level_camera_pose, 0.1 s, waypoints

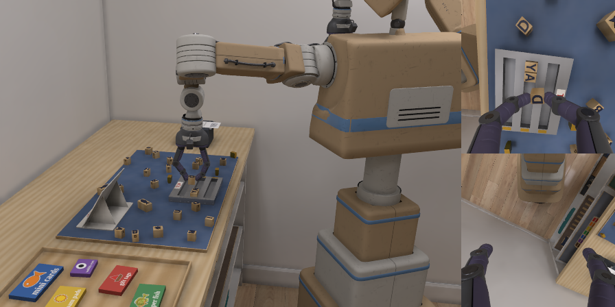R 368 278 1664, 0 100 0, -95 0 -30, 126, tips 0 -74 146, 0 74 147. L -101 560 1318, -2 100 0, -100 -2 -3, 15, tips 0 15 146, 0 -16 146. Base. Camera 629, 1 35 94, 100 -2 0
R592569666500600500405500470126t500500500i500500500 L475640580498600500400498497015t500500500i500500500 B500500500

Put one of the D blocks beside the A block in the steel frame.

L479640578500600500401500513001t500492497i500512496
